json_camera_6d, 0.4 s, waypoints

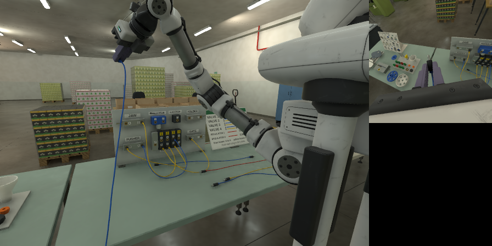R -216 -216 574, -69 43 58, 57 -16 80, 13. Base. Camera 475, 1 -98 -21
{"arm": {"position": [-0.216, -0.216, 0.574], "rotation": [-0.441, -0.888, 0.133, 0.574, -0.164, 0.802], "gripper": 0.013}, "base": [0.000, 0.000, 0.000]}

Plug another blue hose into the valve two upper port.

{"arm": {"position": [-0.163, -0.140, 0.701], "rotation": [-0.461, -0.839, 0.290, 0.698, -0.141, 0.702], "gripper": 0.000}, "base": [0.000, 0.000, 0.000]}
